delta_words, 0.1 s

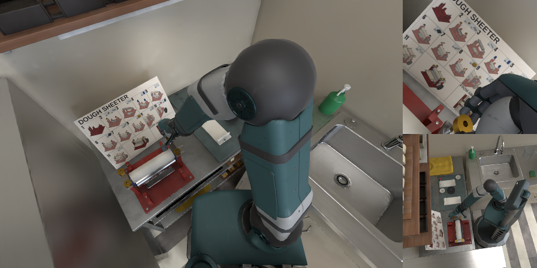R -138 649 388, 0 100 1, -66 0 75, 20, tips 15 29 124, 24 65 125, 6 64 125. Base. Camera 856, 0 85 53, 100 0 0

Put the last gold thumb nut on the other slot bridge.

R left 4 near 3 tipaway 0 close 15t500510498i499495499m500495498 B500500500
